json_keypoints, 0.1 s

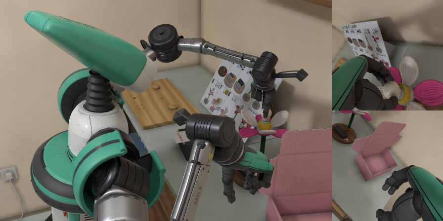R 278 -320 1135, -1 0 -100, 96 30 -1, 37, tips 15 21 124, 24 73 125, 6 73 126, -10 40 66, -21 39 60. L 587 71 1063, 0 0 -100, -58 -81 0, 26, tips 15 -26 124, 24 -67 125, 7 -67 125, -10 -40 59, -21 -40 53. Base. Camera -39 -837 1649, 26 84 -47, 95 -32 -4
{"right": {"points": [278.6, -319.3, 1255.2, 250.6, -328.1, 1135.4, 305.1, -311.2, 1135.1], "thumb": [15.1, 20.5, 124.4], "index": [23.8, 72.7, 125.5], "middle": [6.2, 72.5, 125.5], "ring": [-9.7, 40.1, 65.7], "little": [-21.5, 39.3, 59.5]}, "left": {"points": [587.6, 71.2, 1183.1, 573.6, 52.5, 1063.1, 600.4, 90.1, 1063.1], "thumb": [14.7, -25.5, 124.2], "index": [23.6, -66.8, 125.0], "middle": [6.5, -66.8, 124.8], "ring": [-9.6, -40.1, 58.7], "little": [-21.2, -39.7, 53.4]}, "base": [0.0, 0.0, 0.000]}

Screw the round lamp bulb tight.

{"right": {"points": [279.3, -319.0, 1255.1, 251.2, -327.9, 1135.3, 305.9, -311.0, 1134.9], "thumb": [14.8, 20.3, 124.6], "index": [24.4, 72.0, 125.7], "ring": [-9.7, 40.0, 65.7], "little": [-21.3, 39.3, 59.6]}, "left": {"points": [589.3, 71.1, 1181.8, 575.6, 63.3, 1061.8, 603.3, 78.0, 1061.8], "thumb": [16.0, -38.1, 121.5], "index": [22.7, -59.7, 123.3], "middle": [6.4, -60.6, 122.8], "ring": [-9.7, -41.2, 56.5], "little": [-21.2, -40.7, 52.0]}, "base": [0.0, -0.1, 0.000]}
